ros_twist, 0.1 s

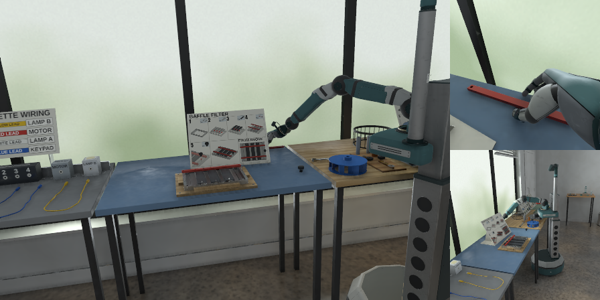R 803 277 18, 23 58 -78, 93 -37 0, 22, tips 15 21 124, 15 73 125, 7 43 74. Base. Camera -823 1416 573, 85 -46 -27, -49 -87 -6

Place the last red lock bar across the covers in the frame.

twist: {linear: {x: 0.007, y: 0.016, z: -0.009}, angular: {x: 0.03, y: -0.03, z: 0.04}}
gripper: {position: 0.022}
thumb: {thumb_x: 0.000, thumb_y: 0.000, thumb_z: 0.000}
index: {index_x: 0.000, index_y: 0.000, index_z: 0.000}
middle: {middle_x: 0.000, middle_y: 0.000, middle_z: 0.000}
cmd_vel: {linear: {x: 0.000, y: 0.000}, angular: {z: 0.00}}
